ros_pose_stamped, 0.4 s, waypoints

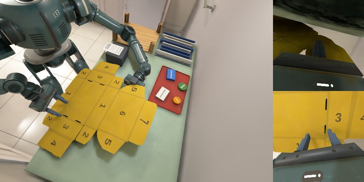R 413 -178 902, 45 30 -84, 54 -84 -1, 60. L 575 79 912, 16 -97 -17, 99 17 -1, 0. Base. Camera 804 -179 1554, -28 44 -85, 72 68 12
right_pose: {position: {x: 0.4126, y: -0.1777, z: 0.9016}, orientation: {x: -0.921, y: -0.271, z: -0.267, w: 0.085}}
right_gripper: {position: 0.0595}
left_pose: {position: {x: 0.5753, y: 0.0795, z: 0.9122}, orientation: {x: 0.492, y: 0.587, z: -0.417, w: 0.490}}
left_gripper: {position: 0.0000}
base: {forward: 0.0000, left: 0.0000, turn_left: 0.000}

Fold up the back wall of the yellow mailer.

right_pose: {position: {x: 0.4474, y: -0.1624, z: 0.8779}, orientation: {x: -0.854, y: -0.306, z: -0.396, w: 0.142}}
left_pose: {position: {x: 0.5754, y: 0.0793, z: 0.9127}, orientation: {x: 0.492, y: 0.587, z: -0.416, w: 0.490}}
left_gripper: {position: 0.0004}
base: {forward: -0.0001, left: 0.0000, turn_left: 0.000}
